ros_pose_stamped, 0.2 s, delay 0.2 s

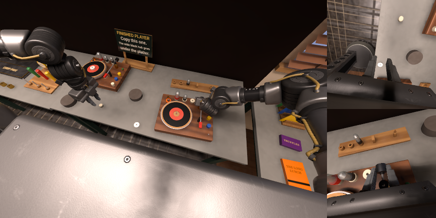R 597 -120 105, 70 4 -71, 6 -100 0, 27. L 346 429 252, 0 0 -100, 99 -11 0, 26. Base. Camera 114 17 752, 47 12 -87, 25 -97 0
right_pose: {position: {x: 0.5968, y: -0.1198, z: 0.1054}, orientation: {x: -0.925, y: -0.025, z: -0.379, w: 0.012}}
right_gripper: {position: 0.0267}
left_pose: {position: {x: 0.3461, y: 0.4295, z: 0.2522}, orientation: {x: -0.744, y: -0.669, z: 0.002, w: 0.001}}
left_gripper: {position: 0.0260}
base: {forward: 0.0000, left: 0.0000, turn_left: 0.000}

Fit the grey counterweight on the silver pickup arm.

right_pose: {position: {x: 0.5948, y: -0.1225, z: 0.1203}, orientation: {x: -0.926, y: -0.023, z: -0.377, w: 0.011}}
right_gripper: {position: 0.0405}
left_pose: {position: {x: 0.3480, y: 0.3963, z: 0.2130}, orientation: {x: -0.782, y: -0.624, z: 0.002, w: 0.001}}
left_gripper: {position: 0.0533}
base: {forward: -0.0001, left: 0.0000, turn_left: 0.000}
